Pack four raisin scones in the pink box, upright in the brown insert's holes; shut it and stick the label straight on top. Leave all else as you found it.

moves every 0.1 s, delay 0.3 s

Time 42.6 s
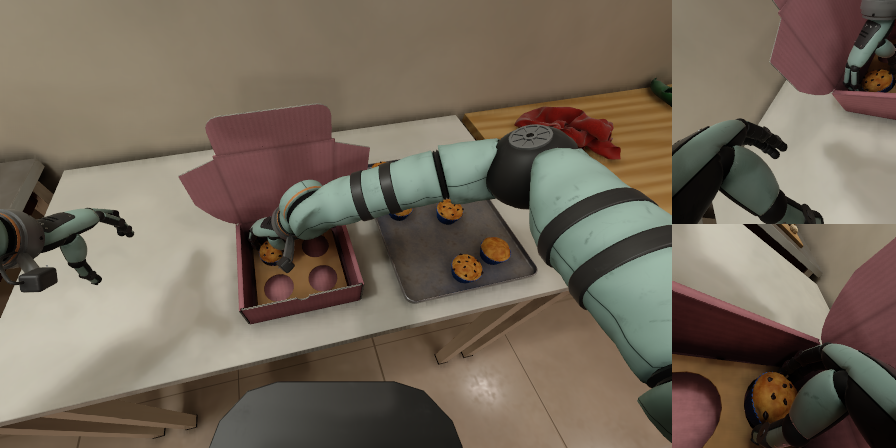C554 R468638334500600500412501548054t512507605i520573605m505573605e555563316 L415604312500600500488500401070t513502604i518420605m504419605e366560230 E500550

Ri500505500
hold
Rt501499500
hold
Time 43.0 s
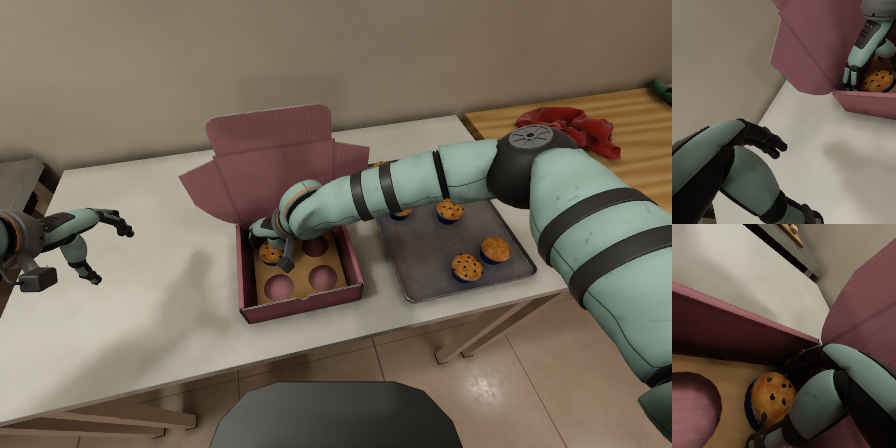C554 R468638334500600500412501548071t512498605i521581606m505581605e555563316 L415604312500600500488500401070t513502604i518420605m504419605e366560230 E500550

hold
R501494499
R501480499
R503466499
R510457498e512466503
R521460497e522466501
R537477495e534479499
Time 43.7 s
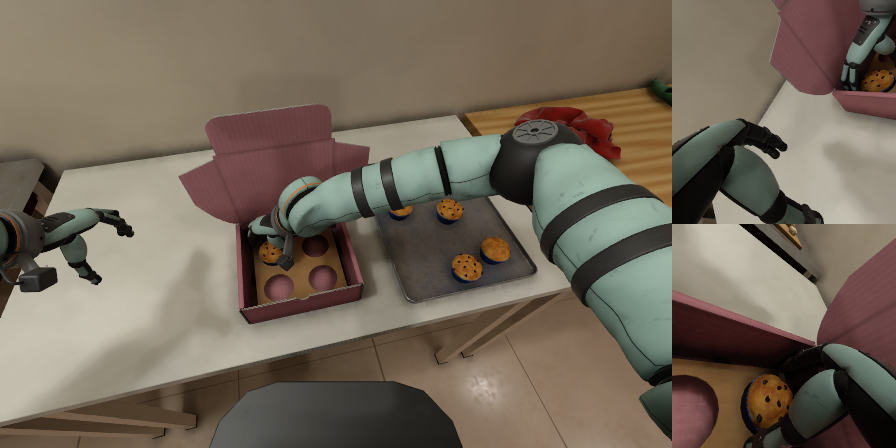C554 R468635334500600500412501548072t513497605i521581606m505582605e556560316 L415604312500600500488500401070t513502604i518420605m504419605e366560230 E500550

R549493494e546490495
R554500495e547496492
R555502495e547495488
R555504493
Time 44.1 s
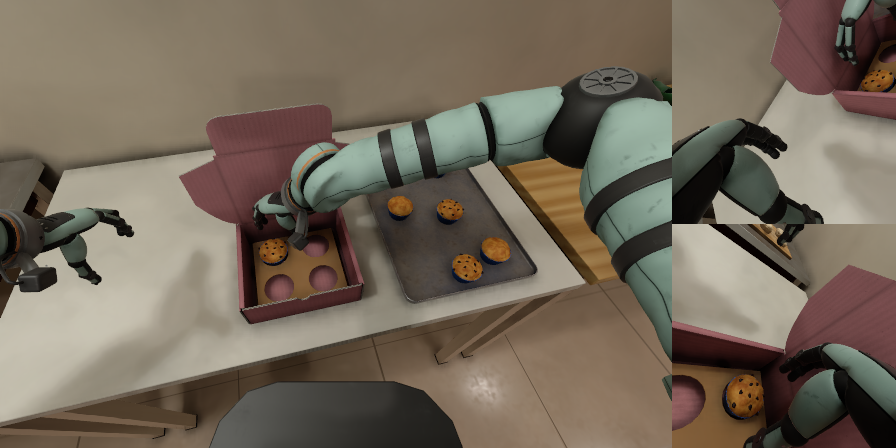C554 R477620333500600500412500548072t513497605i521581606m505582605e566548316 L415604312500600500488500401070t513502604i518420605m504419605e366560230 E500550

R554503493
R554504493
R554503494
R555504494
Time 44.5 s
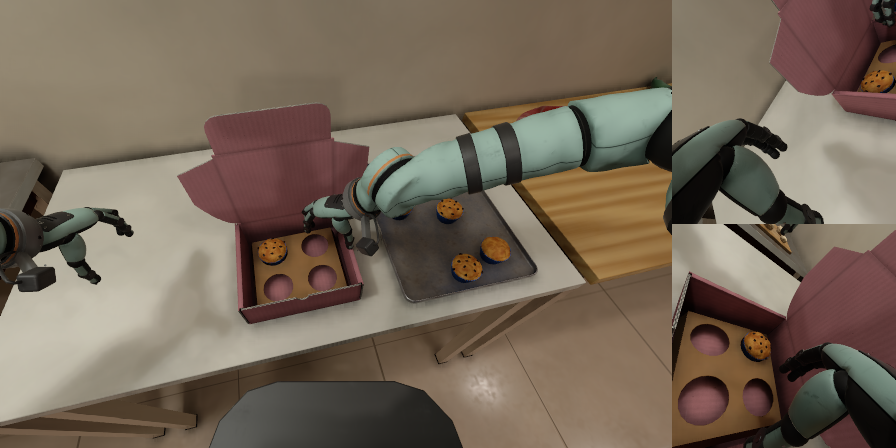C554 R500620331500600500412500548072t513497605i521581606m505582605e588546311 L414604312500600500488500401070t513502604i518420605m504419605e365560230 E500550

R555504494
R554503494
R554503494e524482470
R554503494
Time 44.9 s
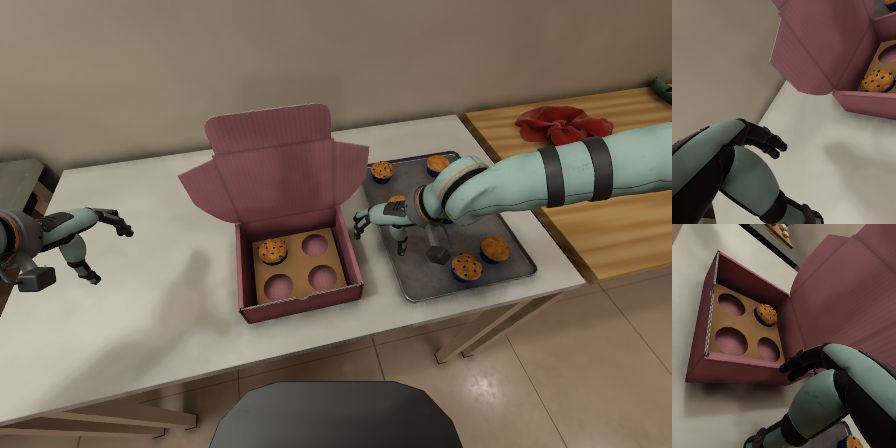C554 R524622329500600500412500548072t513497605i521581606m505582605e607543300 L414604312500600500488500401070t513502604i518420605m504419605e366560230 E500550

R551503495
R545503496
R538502496
R527501497
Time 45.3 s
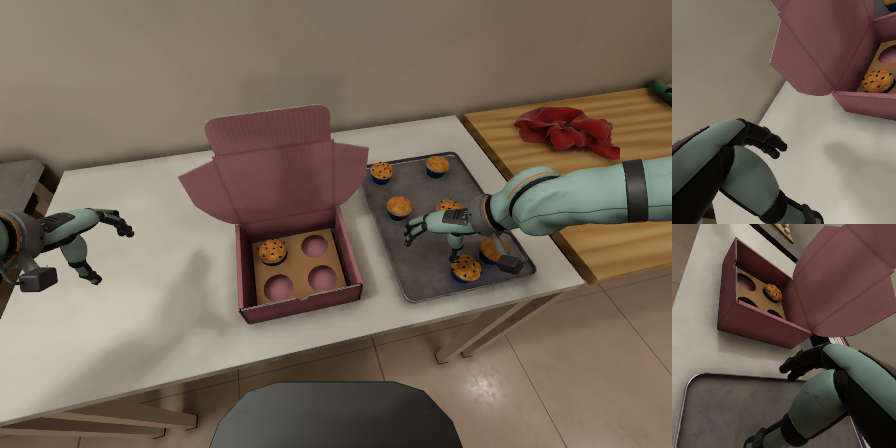C554 R547624327500600500412500548072t513497605i521581606m505582605e618537286 L414604312500600500488500401070t513502604i518420605m504419605e365560230 E500550

R515499498500499500500
R506499498 L500499499
hold
hold
